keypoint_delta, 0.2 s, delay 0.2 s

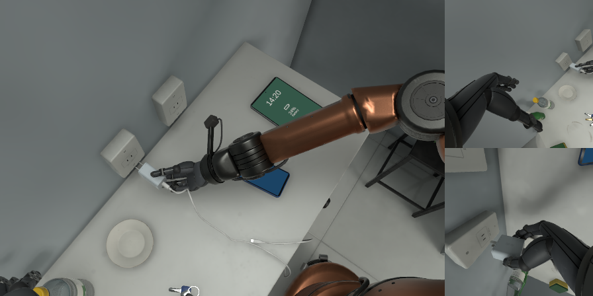R -127 726 215, -99 -1 -13, -1 100 -2, 38, tips 11 10 105, 21 60 106, 6 62 106, -9 32 49. L -143 369 -25, 0 100 0, 81 0 -59, 81, tips 13 10 103, 18 -89 104, 3 -89 105, -11 -90 102. Camera 865, 1 93 36, 100 -1 0

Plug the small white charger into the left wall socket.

R491506504498524504502493501t504540487i497478493m499479492r500500500 L500500500
